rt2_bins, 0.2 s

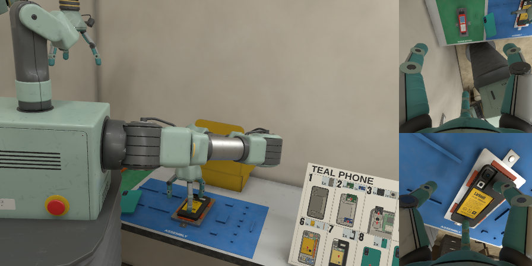R 394 -348 37, 0 0 -100, -40 -91 0, 115, tips 0 -66 147, 56 32 147, -56 33 146. L 465 47 495, 0 0 -100, 0 -100 0, 142, tips 0 82 147, 71 -41 147, -71 -41 147. Base. Camera -669 -278 666, 94 -9 -33, -7 -100 7

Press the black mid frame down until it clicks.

0 128 128 123 128 127 128 47 128 128 128 128 128 128 128 128 128 128 128 128 128 128 128 0 128 128 128 128 128 128 128 128 128 128 128 128
